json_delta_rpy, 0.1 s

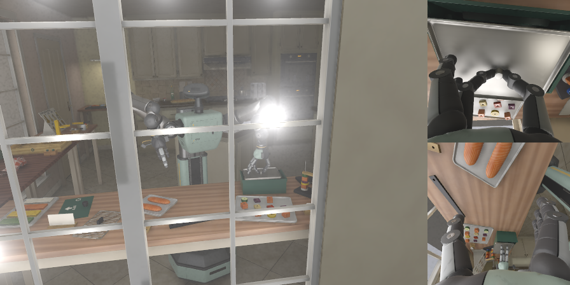R 405 -380 256, 6 22 -97, -97 24 0, 126, tips 0 -75 145, 23 74 147, 0 74 147, -23 74 147. L 549 176 124, -1 0 -100, 46 89 0, 9, tips 0 15 144, 23 -79 145, 0 -12 146, -23 -78 145. Base. Camera 1885 -818 784, -86 43 -28, 46 89 -3

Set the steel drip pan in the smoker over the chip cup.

{"right": {"position": {"x": 0.2, "y": -0.3, "z": -0.2}}, "left": {"position": {"x": -4.4, "y": 5.3, "z": -1.8}, "rotation": {"roll": -0.4, "pitch": -0.3, "yaw": 0.5}, "grip": 0.00}}
